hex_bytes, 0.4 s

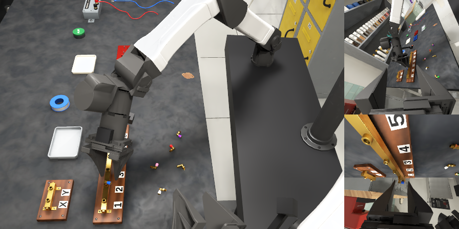R -133 637 379, -20 70 -69, 96 1 -27, 32. L 44 481 243, -55 21 81, 67 68 29, 75. Camera 696, 1 75 66, 100 -1 0

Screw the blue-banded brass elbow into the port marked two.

7D87D08947E681D7FE9317FF8007FF800800800000
